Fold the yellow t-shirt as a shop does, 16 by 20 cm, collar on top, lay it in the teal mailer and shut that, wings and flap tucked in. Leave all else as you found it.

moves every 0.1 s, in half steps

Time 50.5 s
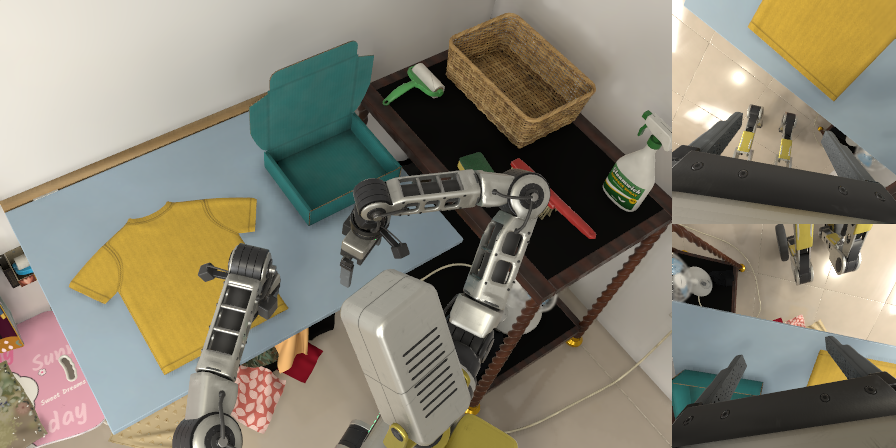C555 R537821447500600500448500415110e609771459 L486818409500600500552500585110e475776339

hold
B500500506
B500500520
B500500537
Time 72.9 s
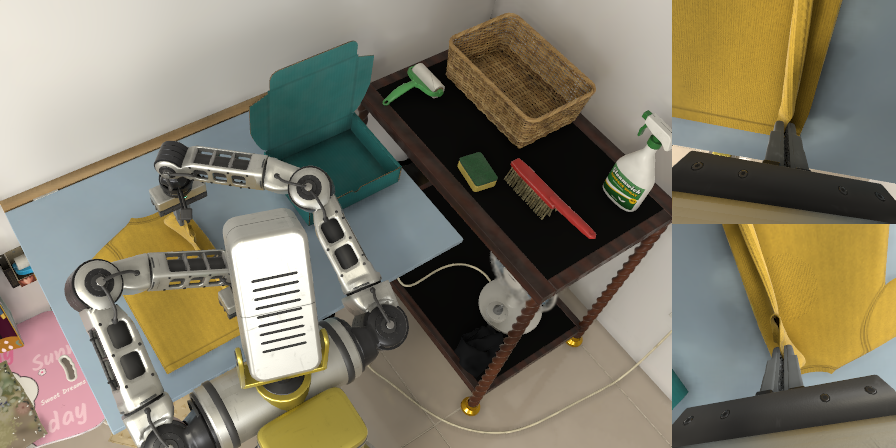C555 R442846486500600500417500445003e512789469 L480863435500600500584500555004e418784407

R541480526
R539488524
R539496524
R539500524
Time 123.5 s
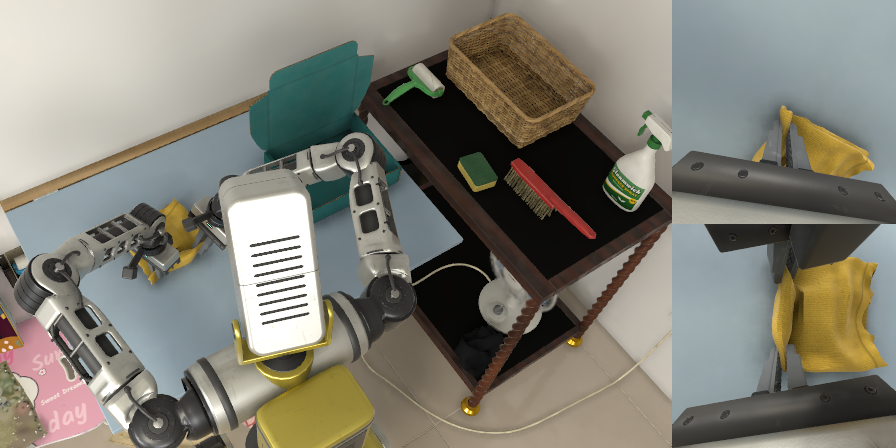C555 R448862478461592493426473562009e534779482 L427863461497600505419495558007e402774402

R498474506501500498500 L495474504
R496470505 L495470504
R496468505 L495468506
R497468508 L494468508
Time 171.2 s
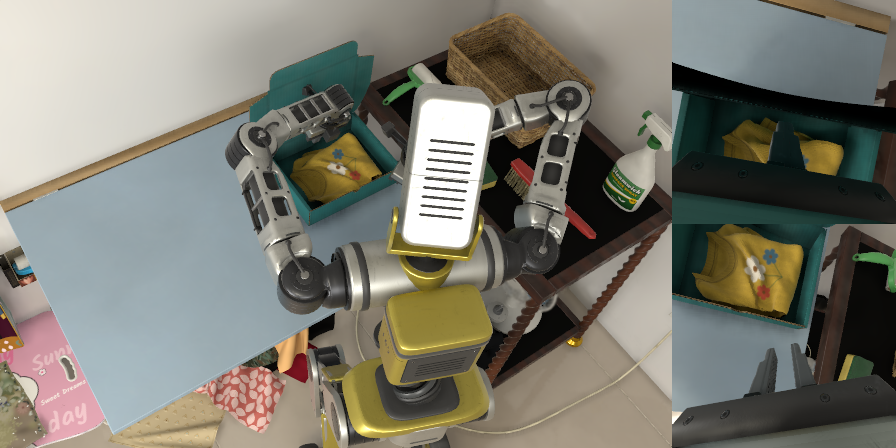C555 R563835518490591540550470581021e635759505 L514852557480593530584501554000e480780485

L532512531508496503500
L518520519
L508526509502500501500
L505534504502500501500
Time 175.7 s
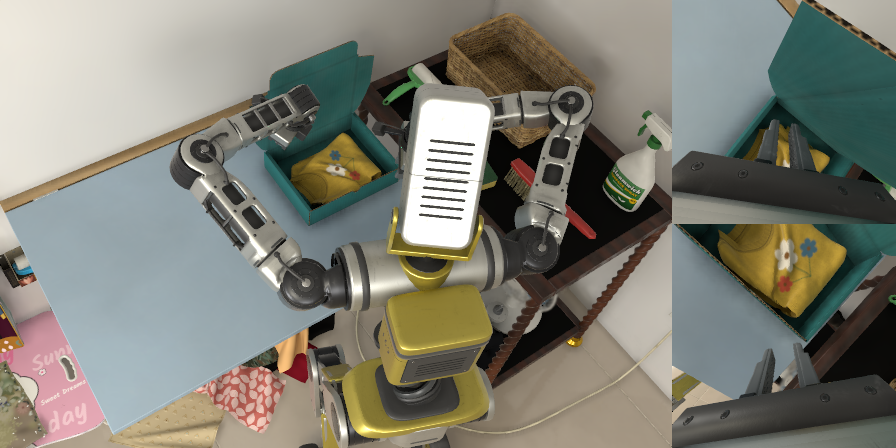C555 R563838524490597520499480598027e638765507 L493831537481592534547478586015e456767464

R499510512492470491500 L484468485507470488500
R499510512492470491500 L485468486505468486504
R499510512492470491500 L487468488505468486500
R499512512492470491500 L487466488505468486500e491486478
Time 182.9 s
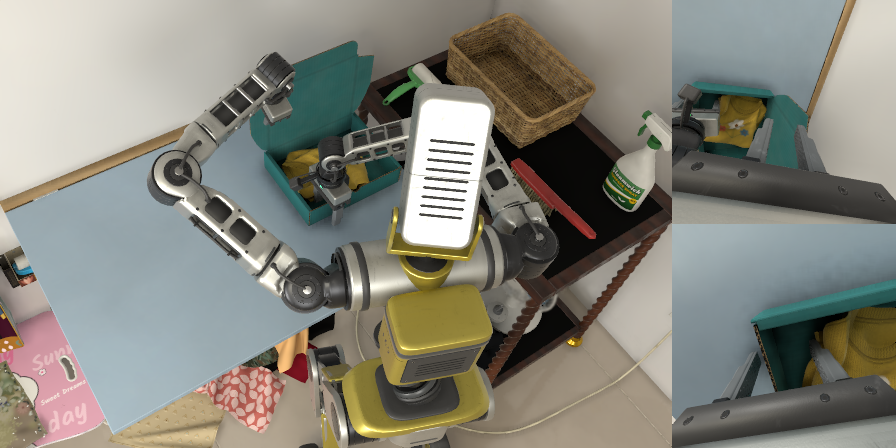C555 R522865510500600500445500583068e590786511 L483801528486592536449462577031e450760449

R498500503
R498500503
R499500502500500500492
R502498497
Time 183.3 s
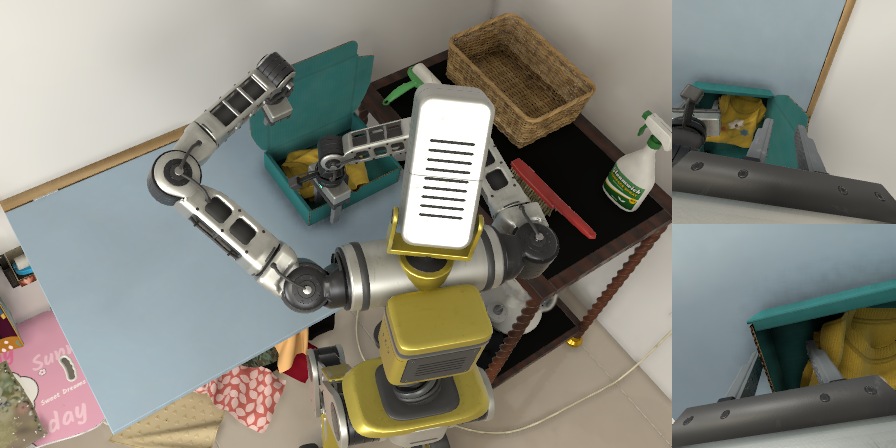C555 R522865510500600500445500583060e590786511 L483801528486592536449462577031e450760449

R505496494500500500491
R506496492
R506494492500500500505e503486500
R505484496
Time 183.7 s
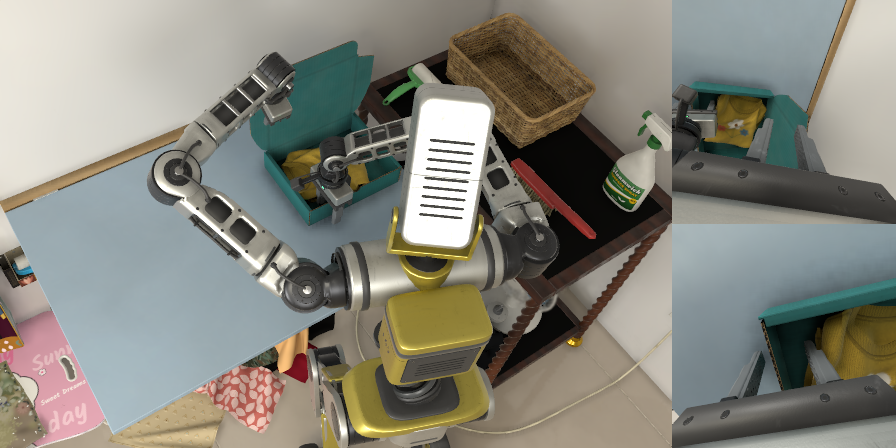C555 R523863508500600500445500583056e591784511 L483801528486592536449462577031e450760449

R504474498500500500505
R506458502
R508444503500500500504
R509432504
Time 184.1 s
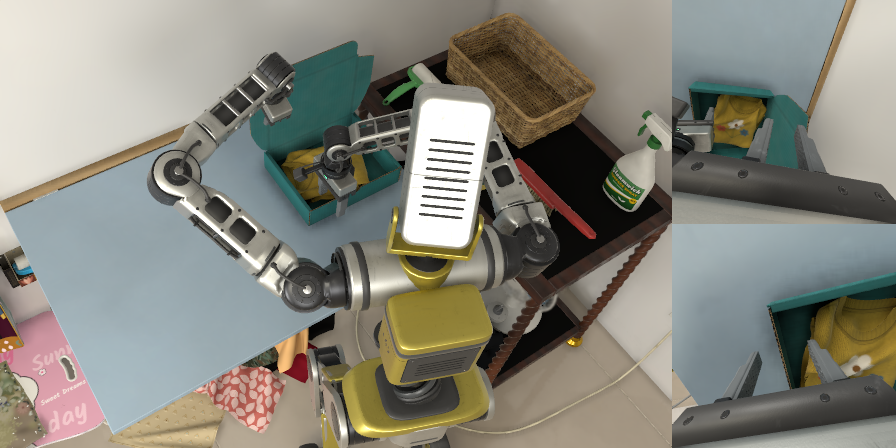C555 R524853509500600500445500583065e593779511 L483801528486592536449462577031e449760449

R509430504
R506454502
hold
hold
hold
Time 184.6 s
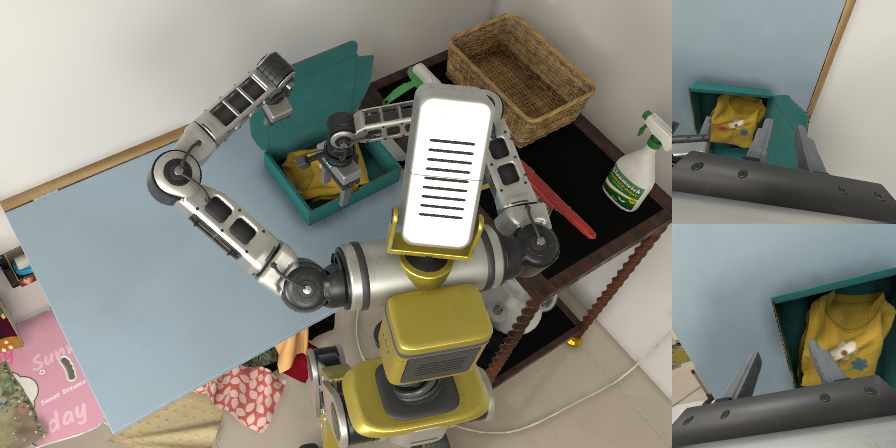C555 R525845509500600500445500583065e596774511 L483801528486592536449462577031e449760449

hold
R504500531500506500505
R506500559500514500510
R508502566500518500500
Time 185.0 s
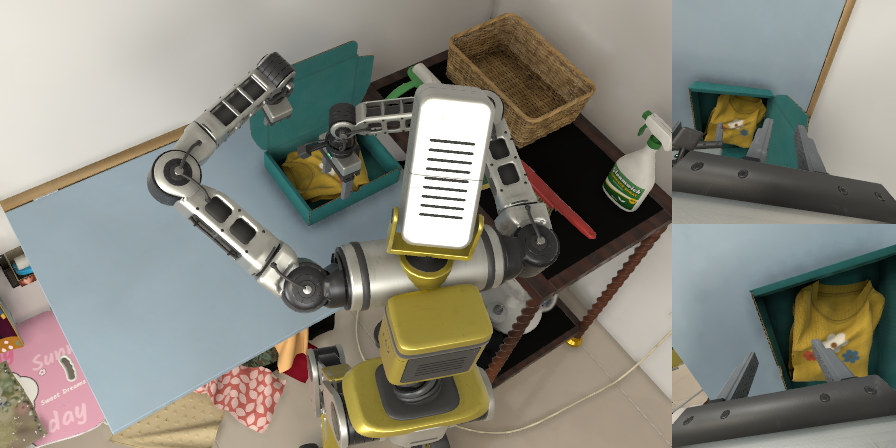C555 R526845517500600500450500587075e596775511 L483801528486592536449462577031e449760449

R507502560500516500505
R505502556500516500500
R503502552500516500505
R501502546500516500500
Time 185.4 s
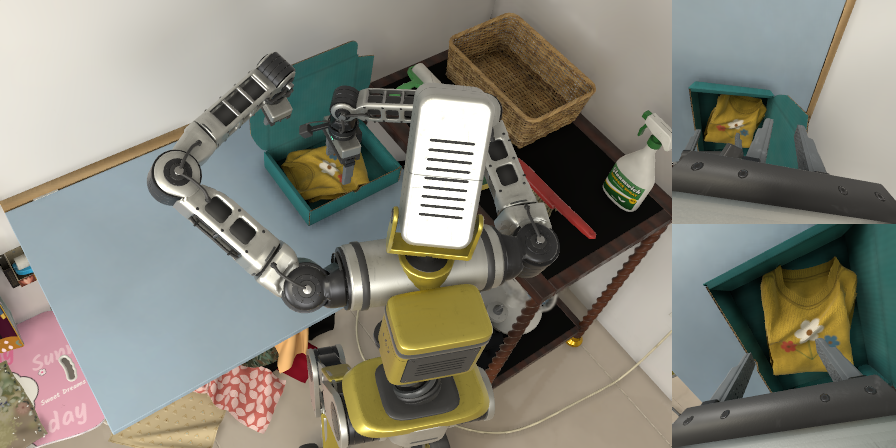C555 R527845528500600499460500592085e596778512 L483801528486592536449462577031e449760449

R499504542500514500500
R497512540503512500500
R496522539503510500500
R494530531500510500500
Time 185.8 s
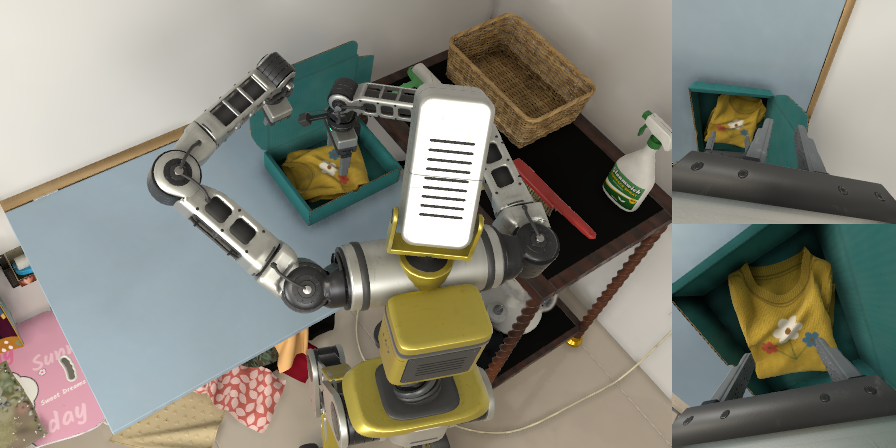C555 R527849538500600500470500595085e593781511 L483801528486592536449462577031e449760449

R496534522500508500500
R499532512502504501500
R499526504
R500524500
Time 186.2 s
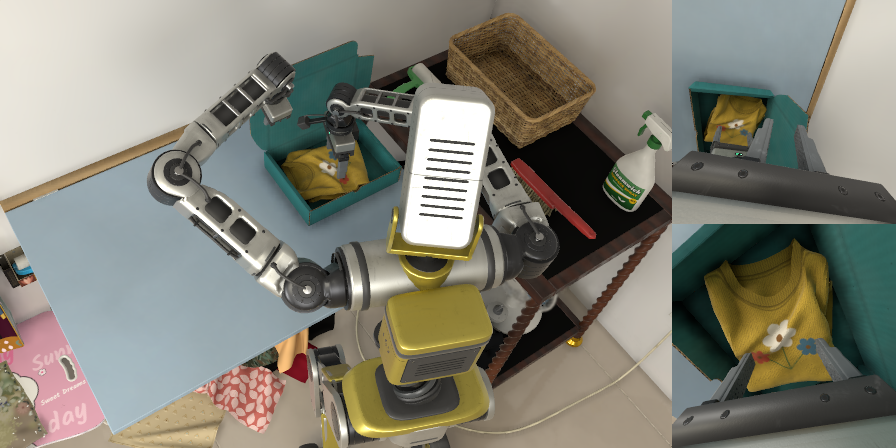C555 R526855540500600500473500596085e591786511 L483801528486592536449462577031e449760449

R498524499500500500500
R500524500
R500522500
R500520500
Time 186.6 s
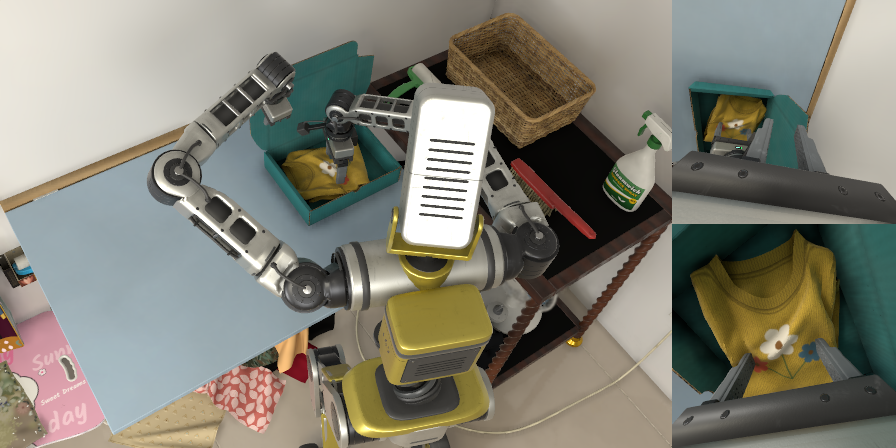C555 R526860540500600500473500596085e590789511 L483801528486592536449462577031e449760449

R500518500
R502512501500498500500
R503504502500494500500
R503502502500492500500
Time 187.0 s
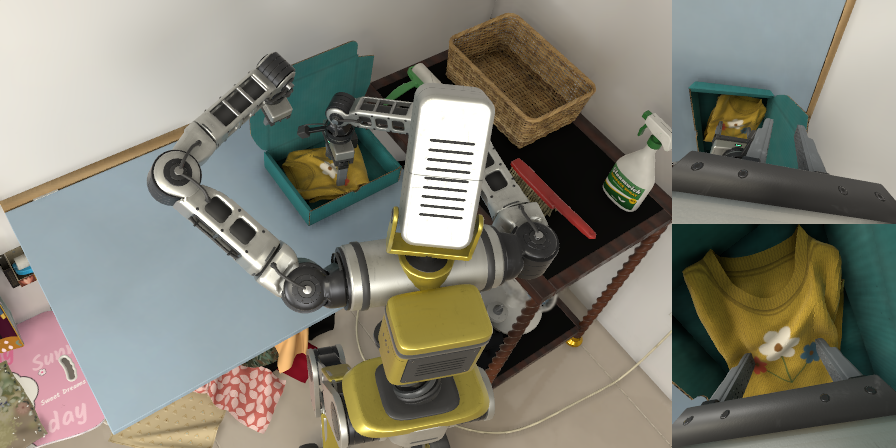C555 R527862541500600500470500595085e590790511 L483801528486592536449462577031e449760449

R503502502500490500500
R505502504500490500500
R505502504500488500500
R505502504500486500500
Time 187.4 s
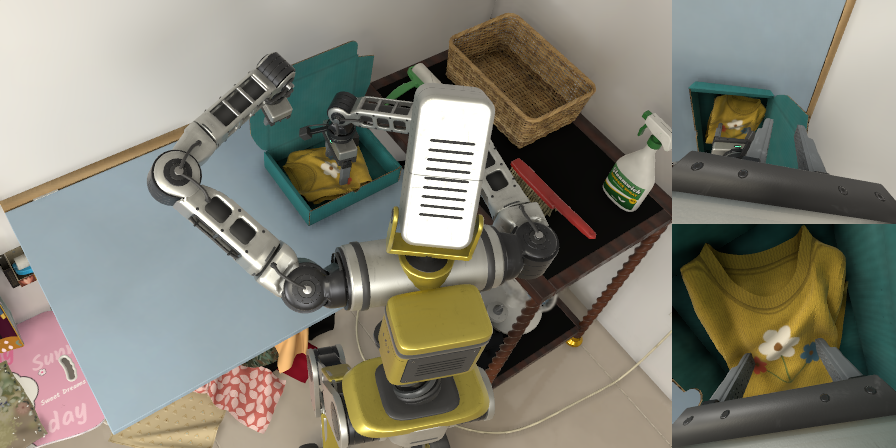C555 R527862541500600500463500593085e591790512 L483801528486592536449462577031e449760449

R505500504500486500500
R505500504500486500500
R505502504500486500500
R505502504500488500500
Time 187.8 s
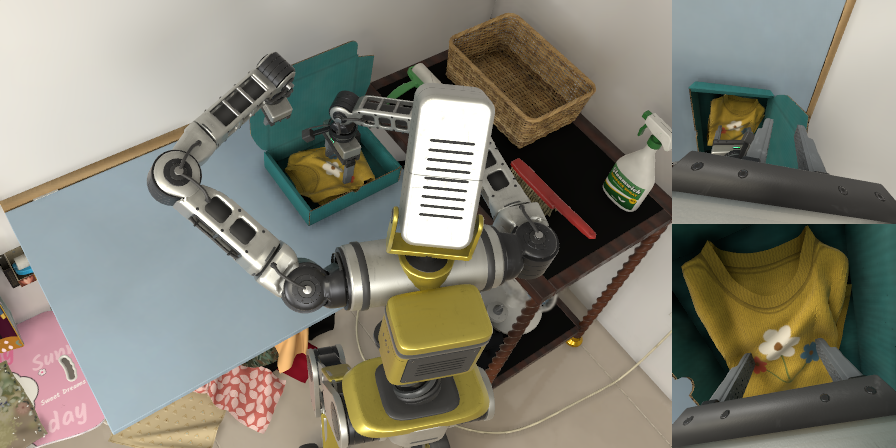C555 R528862542499600500452500588085e592791512 L483801528486592536449462577031e449760449

R505502504500488500500
R503502502500488500500
R503502502501490498500
R503500502501492498500
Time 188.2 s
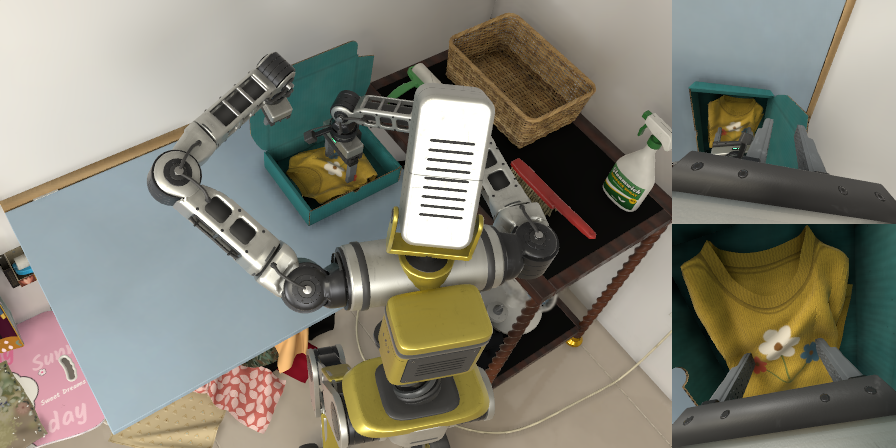C555 R529862542500600500446500584085e593791512 L483801528486592536449462577031e449760449

R500500503500492500500
R500494503
R500484500
R500476500
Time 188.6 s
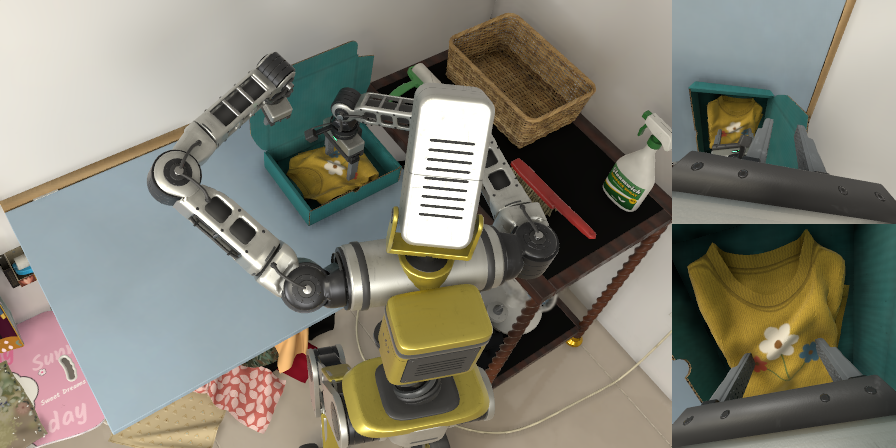C555 R529860543500600500443500582085e593790512 L483801528486592536449462577031e449760449

R500472500500500500497
R503468500500500500496
R503464500
R504458501
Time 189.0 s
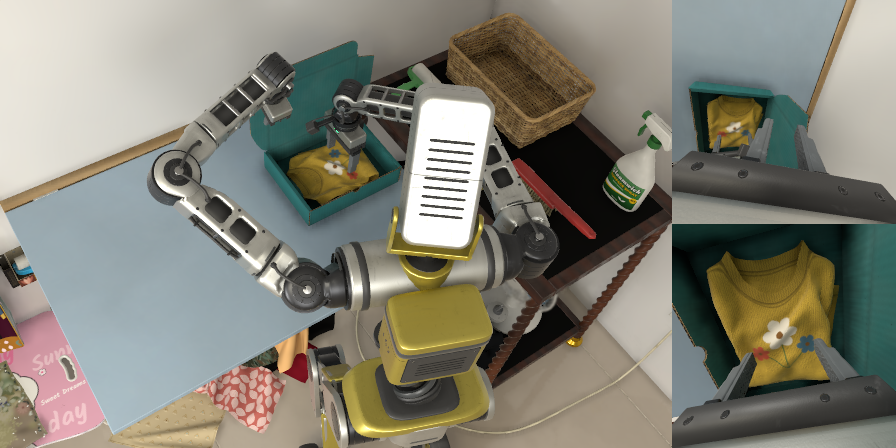C555 R530853543500600500443499582081e594786512 L483801528486592536449462577031e449760449

R507452500
R508446499e507462498
R508448499e508464496
R506468499
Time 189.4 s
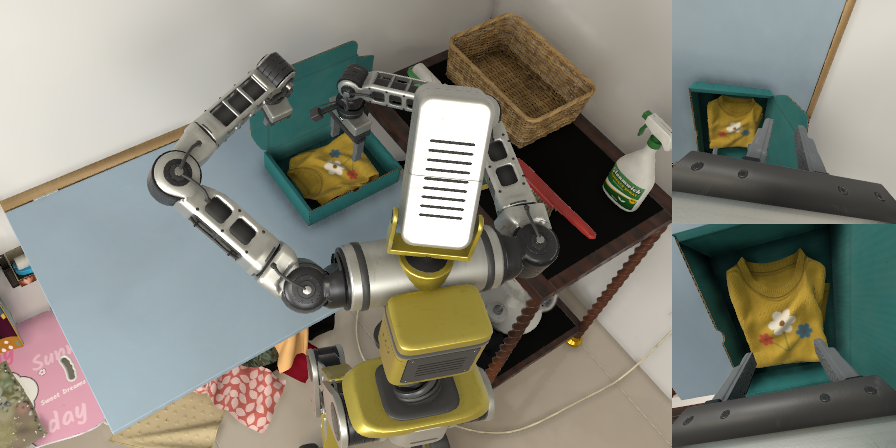C555 R532841543499600500443499582081e596779512 L483801528487592536449462577031e450760449

R502490501
hold
hold
R512472511505500504491
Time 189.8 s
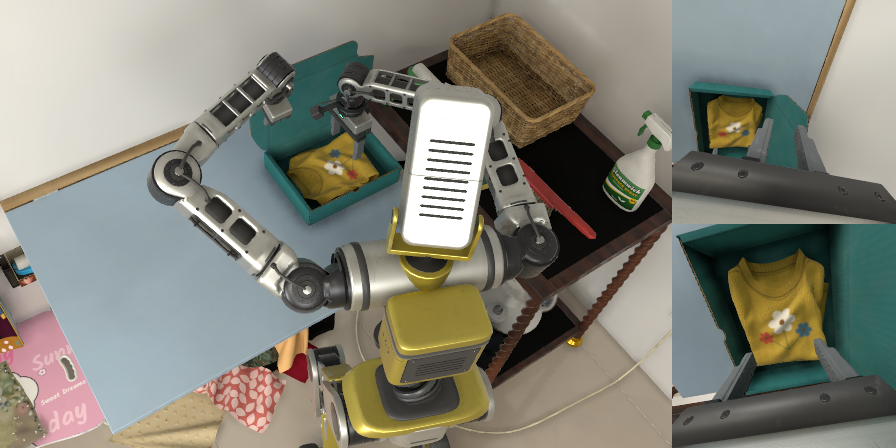C555 R532841543499600501443499582081e597778512 L483801528487592536449462577031e450760449

R523444522508500509482
R527434528509500512500 L500500500
R524440528509500512491
R522442531512500511500
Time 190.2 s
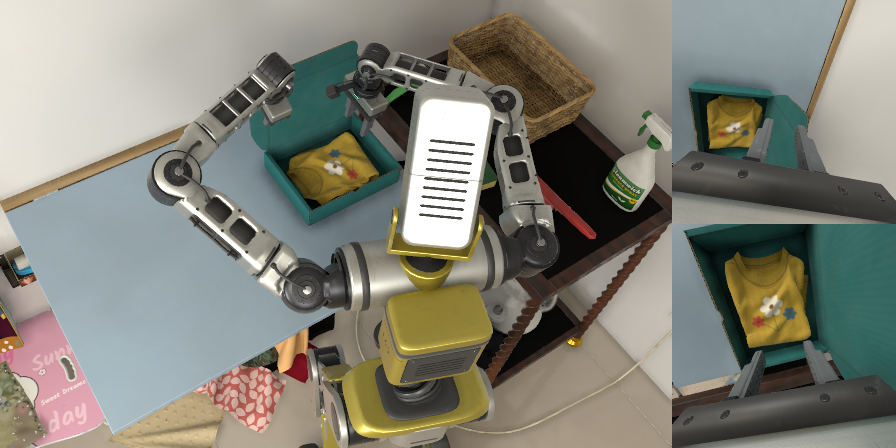C555 R537828548492599507444490582054e606772512 L483801528486592536449462577031e450760449

R523442532512500511491
R522444534510500510500
R521446536510500510495
R521446538510500510500 L496500505
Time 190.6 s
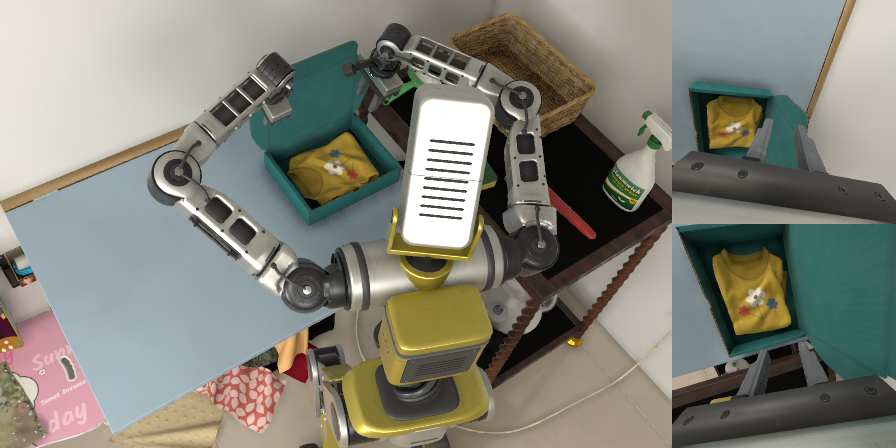C555 R542814557483597516445477580040e613767511 L483801528487592536449462577031e449760449

R522444544510500510495 L493498512
R519444552510500510500 L491498518
R514448555510500510495 L490500523e510492510
R506460552508500509500 L489498524e509494512
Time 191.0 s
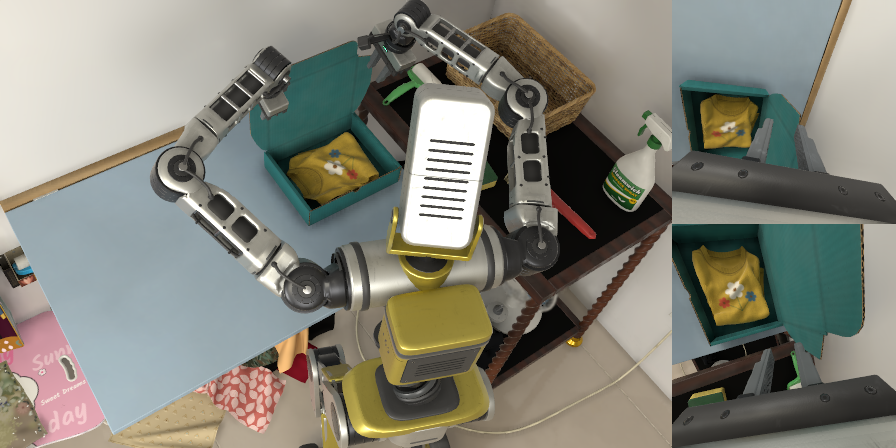C555 R546802568475594523447467578030e615765511 L481801532486592536449462577031e451759451

R499472549508500509500 L488496526e508500513
R491486546505500506500 L486500525
R486496542 L489498522
R483502540 L490498517
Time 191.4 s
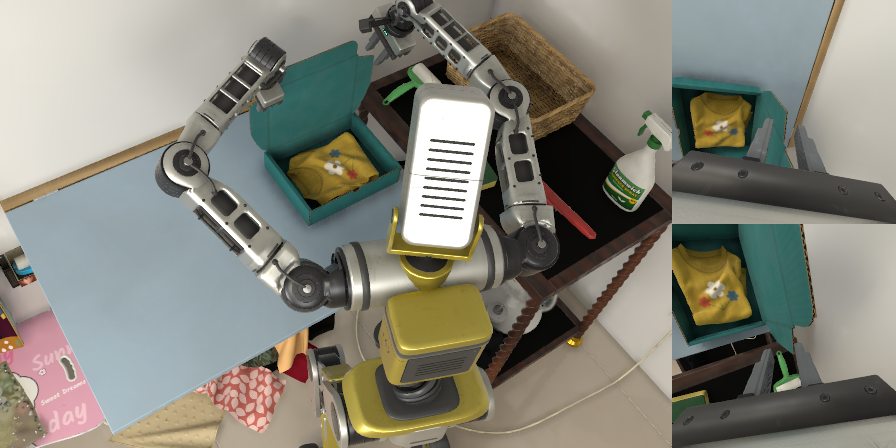C555 R545799577472592526449463577030e606766510 L479800537487592536449462577031e452760454

R481504536 L492498514
R486502522 L496500509
hold
hold
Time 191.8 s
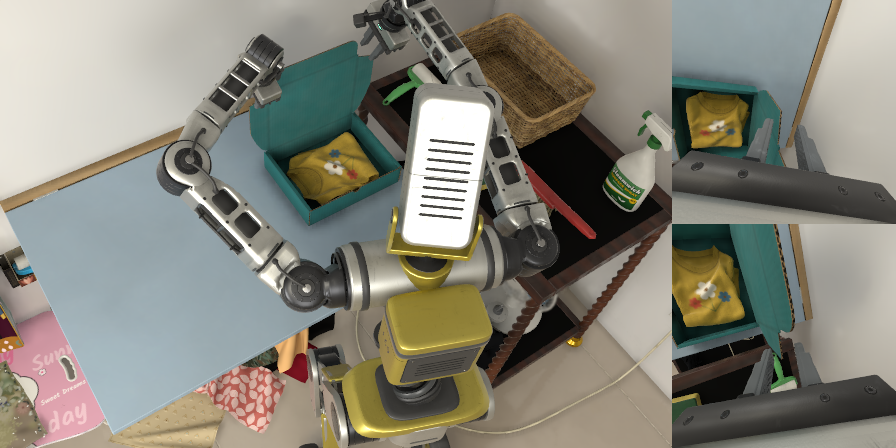C555 R542800582472592526448463577030e593769508 L477800539487592536449462577031e453760455

R502500501
hold
hold
R503506502 L500506500
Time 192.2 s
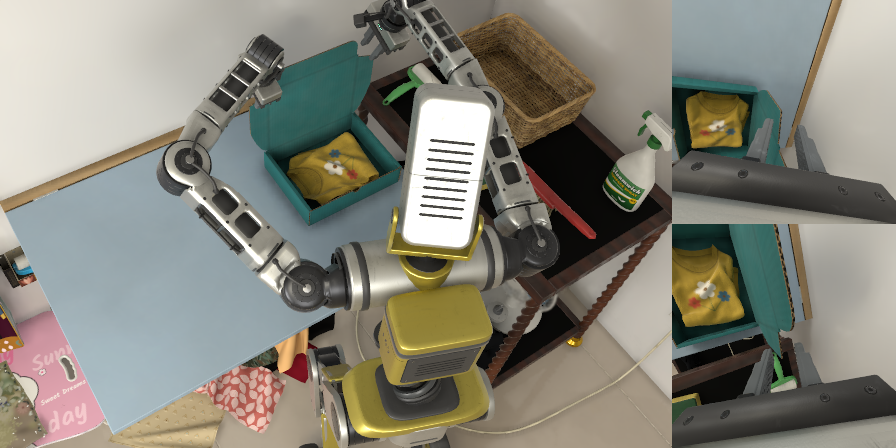C555 R542800582472592526449463577030e594769508 L477800539486592536449462577031e453760455

R504516505500500500496 L499514502500500500495
R502524504 L499522502
R500526500500500500496 L500526500500500500496
R502522497 L502524497
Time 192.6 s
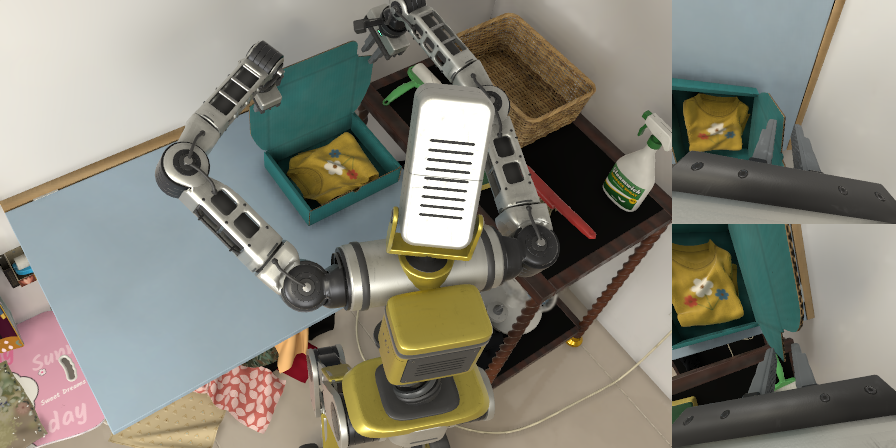C555 R542805582472592526449463577022e597771510 L477805539486592536449462577022e452761455

R505518494500500500495 L504520495498500499495
R508512489 L507512488
R512506484498500499496 L512506481500500500496
R515504476 L514502478500500500500
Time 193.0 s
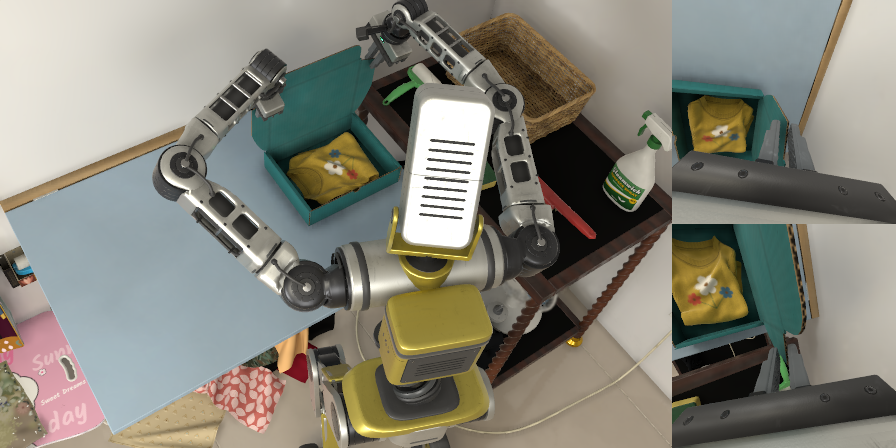C555 R544807579473593526448463577013e605771512 L479807536487592536449463577013e451762454

R516504475498500499497 L515504476498500499497
R518506473 L518504473
R518506473 L518506473498500499500
R516506475498500499500 L516506475
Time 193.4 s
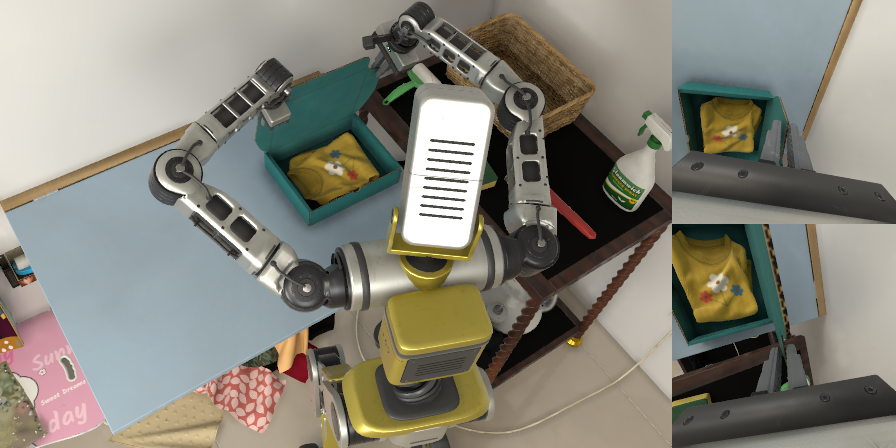C555 R548808574473593525448464578010e615769512 L483808531487593535448464577010e449762452

R516506479 L514508478497500498500
R512506484497500498500 L512508484
R508506489496500499503 L508506489497500500503
R503504492497500500503 L505502494
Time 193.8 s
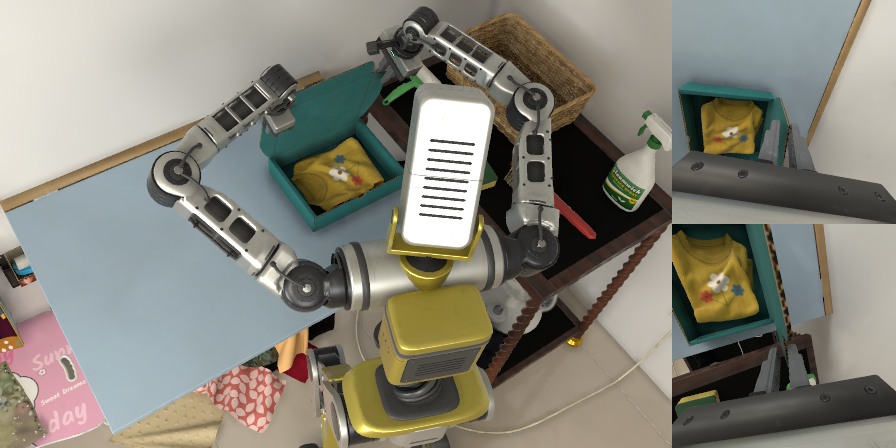C555 R550810570474594524448466578013e620769512 L485810527488593533448465578013e449762451

R501502498500500500495 L502500497498500499495
R500500500 L500500500
hold
hold
hold
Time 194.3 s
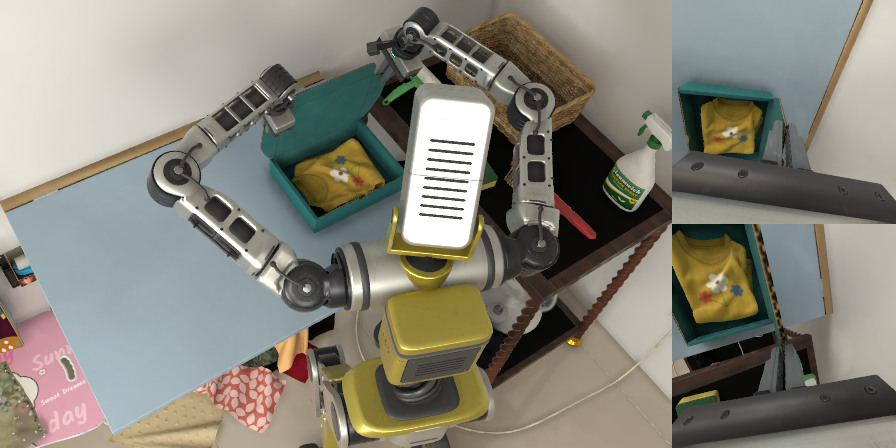C555 R551810570474593524448465578006e620769512 L485810527488594533448466578007e449763451

R500500500491498498500 L500498500495502494500
R500498500484498495500 L500496500490502487500e500500500
R500496500481498496500 L500496500489502484500
R501496498484498495500 L501496498491502486500
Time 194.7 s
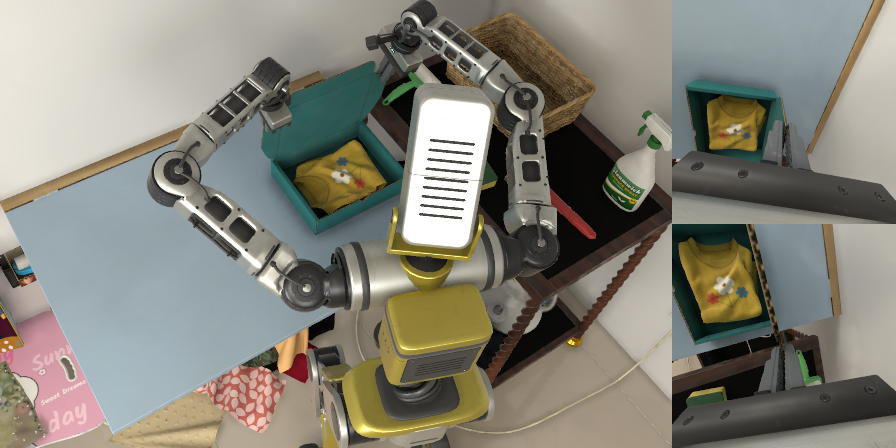C555 R551809570476596514447475581006e614770512 L485809527496596528447475581007e449763451

R501496498490498497500 L501498498494500491500
R498498499
hold
hold
hold
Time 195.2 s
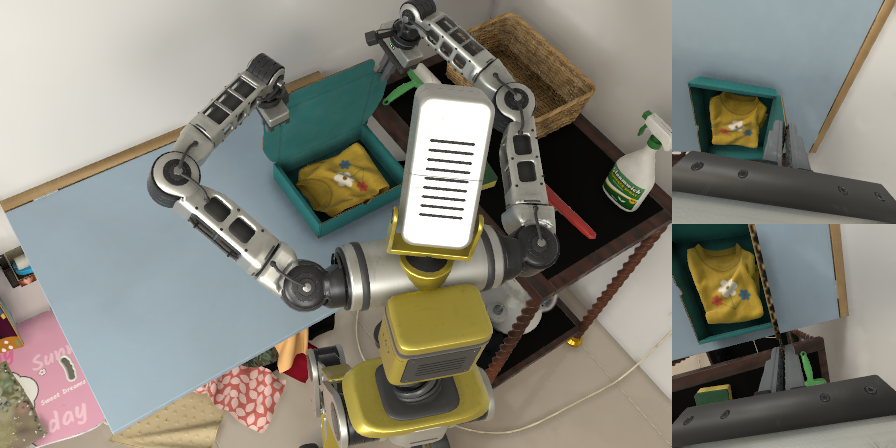C555 R551809570477597509446479581006e611770512 L486809527500597525446479581007e449763451

R500502500500500500497 L500502500500500500503
L499502502500500500493
R500502503 L499502502
R498502503 L499502502
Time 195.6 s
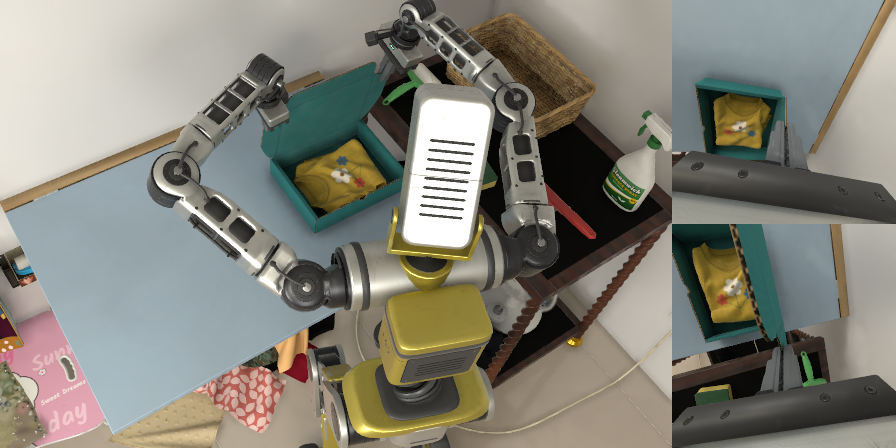C555 R551809570477597509446480581002e610770512 L485809527500597525446479581002e449764451

R499502504 L499502502
R498502506502500501500 L496502505
R496502509503502502500 L494500508502500501500
R492502511 L493500510503500502500
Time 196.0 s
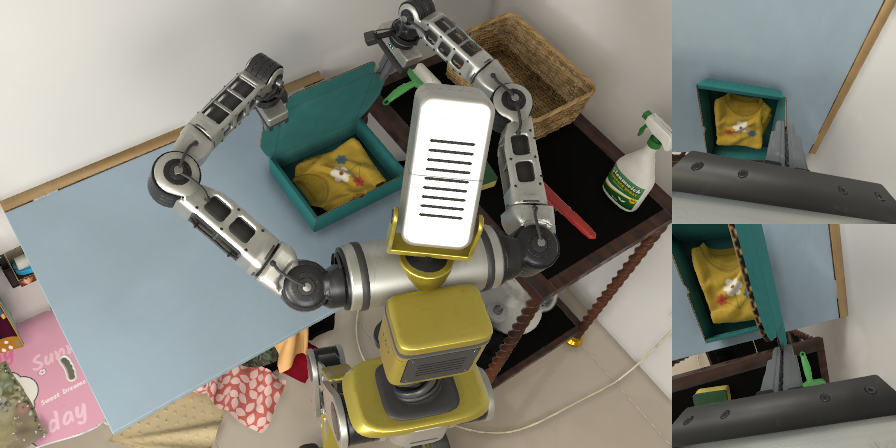C555 R550810571477597509446479582002e609771512 L485810528500597525446479581002e449764452

R493502512503500502500 L492500511503500502500
R493502512504500501500 L490500513503500502500
R493502512504500501500 L492500511503500502500
R494502511 L494500508503500502500
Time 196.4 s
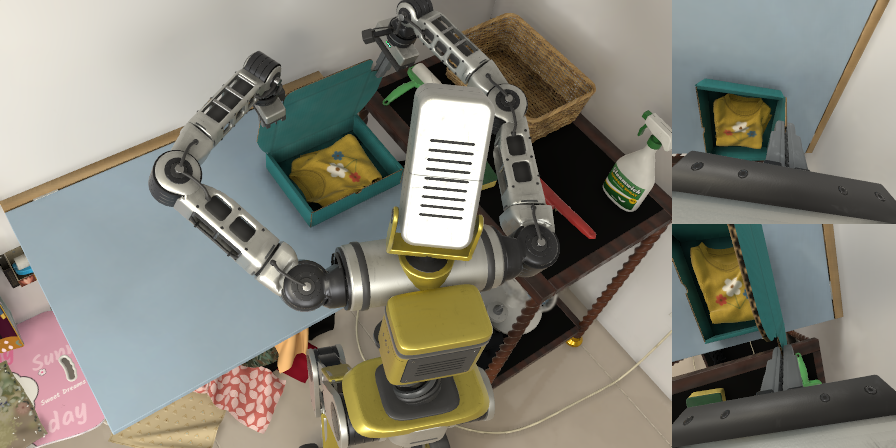C555 R548810573475596511446477581002e606771512 L483810530499596527446477581002e449764452

hold
R500500503502500501500 L499500502
hold
hold
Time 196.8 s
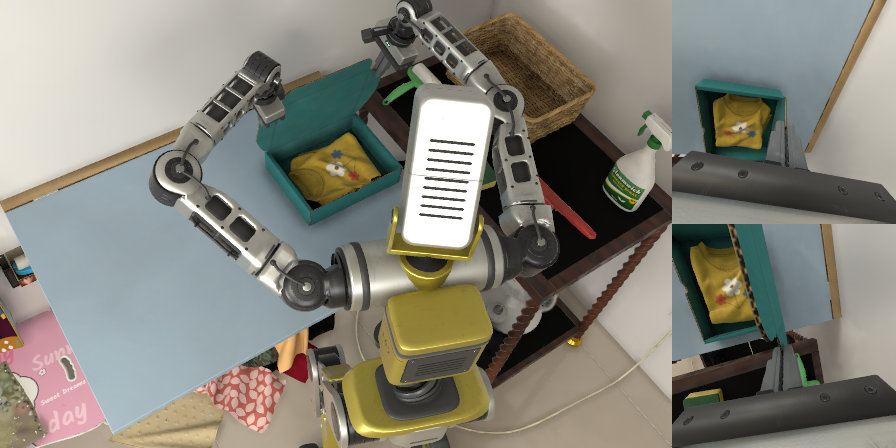C555 R548810574475596512446476581002e605772512 L483810531499596527446476581002e449764453

hold
R501502498500516503500 L502500497502486497500
R504502495496530505500 L504502495504470495500
R505502494495534506500 L506502495505466494500
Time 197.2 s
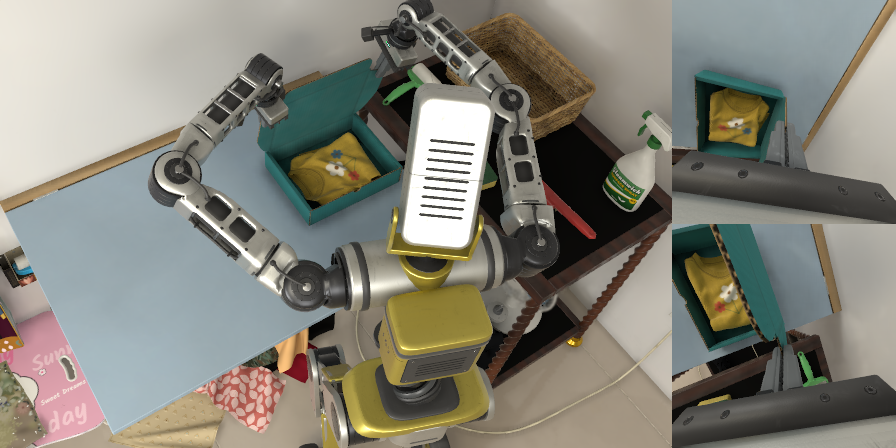C555 R549810573475596513459477588002e608771512 L483810530498596529435477572002e449764452

R502502494495534506500 L505502494503466492500
R500502493495534506500 L505500496503464492500
R500502493494534505500e514488498 L505500496503464492500e505488496
R499502494494536505500 L507500498503464492500
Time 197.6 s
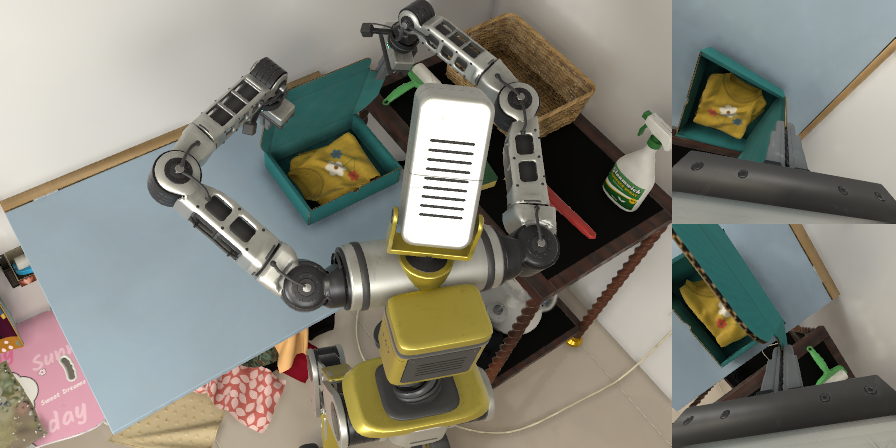C555 R549810572474595516481479596002e613769512 L485811529496595530419479555002e449763451

R499502494494536505500 L506500499502464491500
R498502493494534505500 L507500500500466493500
R498502493494534505500 L507498500500466493500
R496500492494536505500 L507500500500464493500
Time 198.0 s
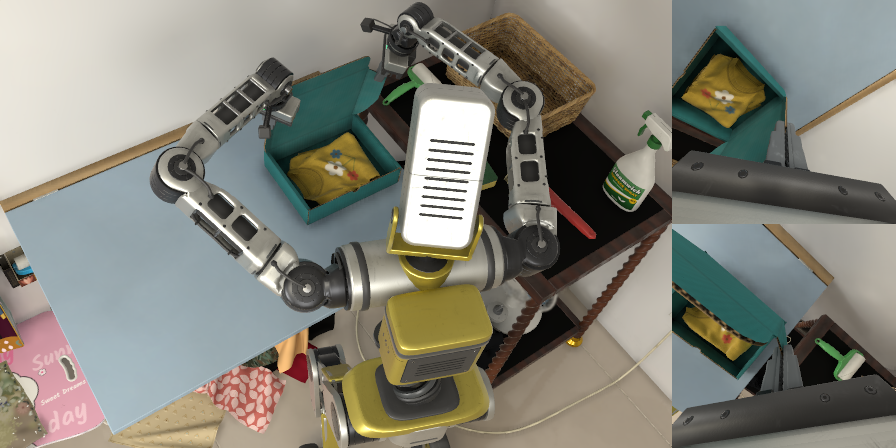C555 R548810570475595518511484598002e614768512 L486810529493595530405485529002e450761452

R495500494492536504500 L506500502500464493500
R494500495492534504500 L506500502500464493500
R494500495495534504500 L508498503500464493500
R494500495495534504500 L508498503500464493500
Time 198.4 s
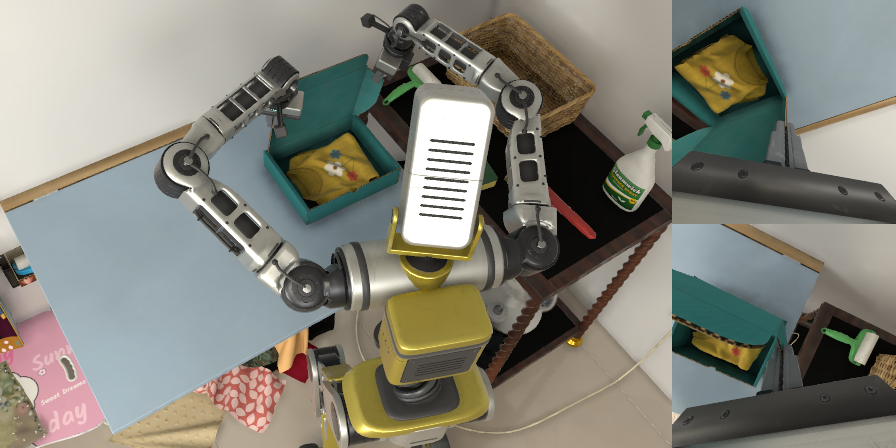C555 R547810569478596519537490593002e613767511 L488810530491596528401490502002e452760454

R494500495493536502500 L506498505500466493500
R492500497493536502500 L505498506500466493500e516486509
R491500496493534502500 L505498506500464493500
R491500498493536502500 L507498508499464494500
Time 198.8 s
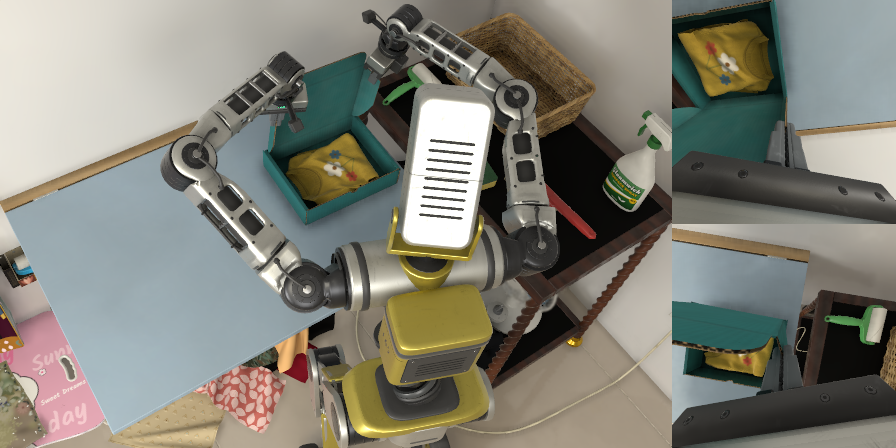C555 R545810568481596520560495580002e610766511 L489810531489596525403495476002e455758456

R491500498493536502500 L506498509499464494500
R490498497494536501500 L506498509499464494500
R488498499494536501500 L506498509498464493500
R487498500494534501500 L506498509498466493500
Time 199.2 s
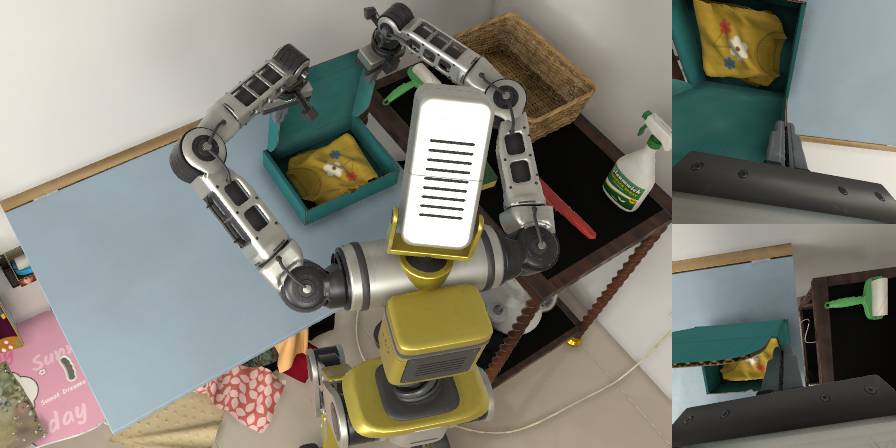C555 R543810568486597519579499561002e605765510 L491810533487597520413499451002e459757460

R489500502494532501500 L504498508499468494500
R493500500497520500500 L502498507500480497500
R499500502500508500500
L500500500500498500500
hold
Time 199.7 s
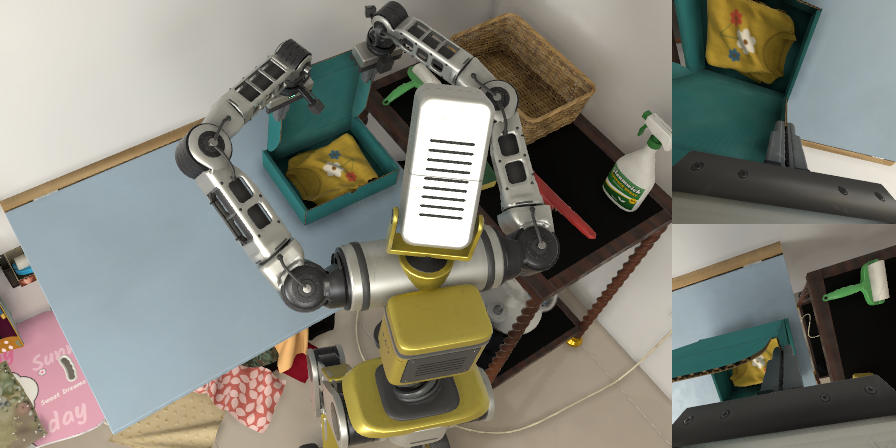C555 R542809568488597519586500551002e601765509 L491810534487597518419500441002e461756462

R500500500500500500514 L500500500500500500514
hold
hold
hold
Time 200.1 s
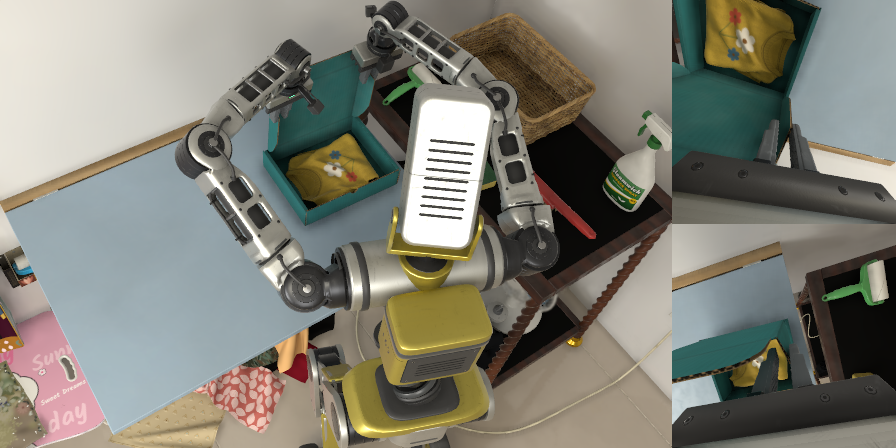C555 R542809568488597519586500551016e601765509 L491810534487597518419500441016e461756462

R498500499500500500524 L502500501500500500524
hold
R500500500500500500525 L501500498500500500526
hold
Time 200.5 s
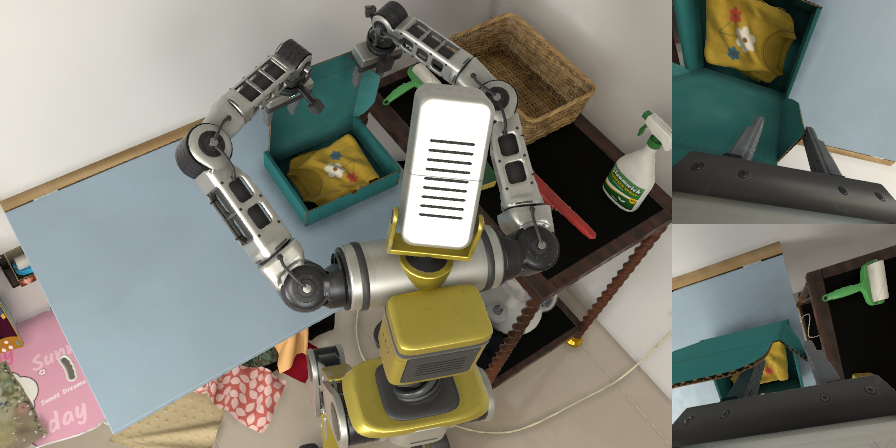C555 R542809568488597519586500551066e601765509 L491810534487597518419500441066e461756462

hold
hold
R500500500502500501518 L500500500500500500518
hold
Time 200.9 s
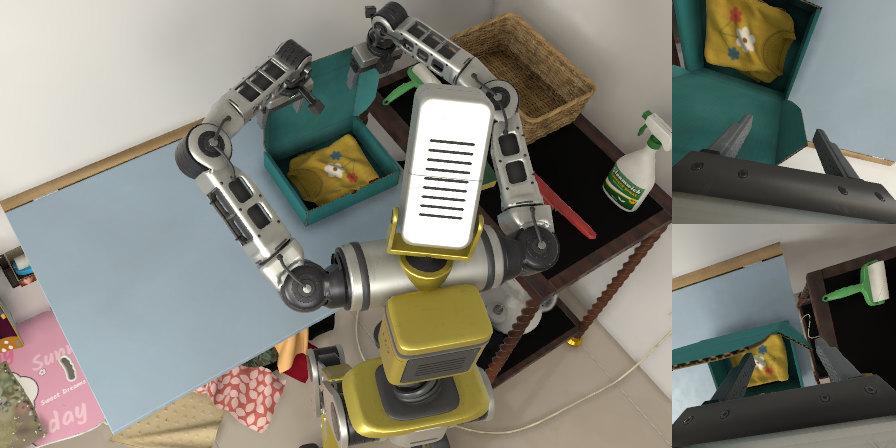C555 R542809568488597520586500551084e601765509 L491810534487597518419500441085e461756462

hold
hold
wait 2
R502482497499506502493 L504480495499512504492
R505464494498512506486 L507462490497524508485
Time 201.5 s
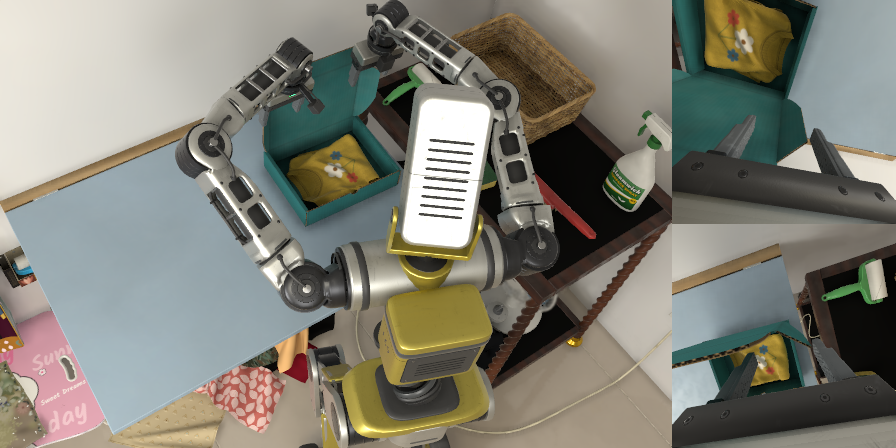C555 R542807567488597520588501548070e602764509 L491807533486597518416498446070e461756462

R508458493500514507500 L510456487497530508500
R510462497500514507492 L507458490498530509493
R509472502500514507500 L505464494497530510500
R509480504500516507496 L507466498496530509495
